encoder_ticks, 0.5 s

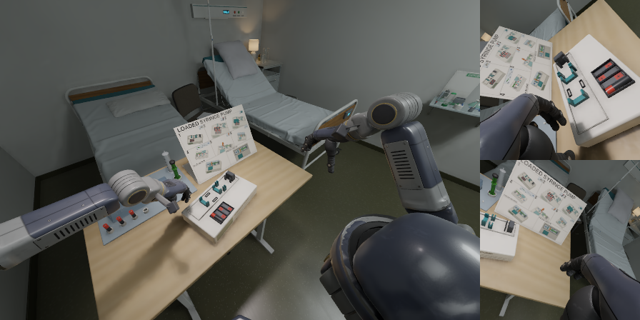R joints 91 70 -46 106 77 -99 1, 380 -450 1159, 0 0 -100, 100 0 0, 96, tips 15 -12 123, 21 106 124, 4 106 125, -13 107 122, -28 104 102. L joints 26 88 -100 88 73 -46 14, 531 3 991, 7 8 -99, -60 80 2, 37, tips 15 -21 125, 24 -73 126, 6 -73 126, -10 -40 66, -21 -39 60. Torso joints 643. Base. Head -26 40. Camera 110 -38 1514, 68 -33 -65, -44 -90 0
3089,2848,1520,3250,2925,924,2057,96,15,-12,123,21,106,124,4,106,125,-13,107,122,-28,104,102,2343,3044,909,3054,2881,1525,2211,37,15,-21,125,24,-73,126,6,-73,126,-10,-40,66,-21,-39,60,643,0,0,2048,1754,2508

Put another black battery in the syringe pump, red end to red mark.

3089,2845,1518,3251,2923,926,2056,96,15,-12,123,21,106,124,4,106,125,-13,107,122,-28,104,102,2402,3058,799,3103,2471,1491,2379,37,15,-21,125,24,-73,125,6,-73,126,-10,-40,66,-21,-39,60,644,0,0,2048,1754,2508
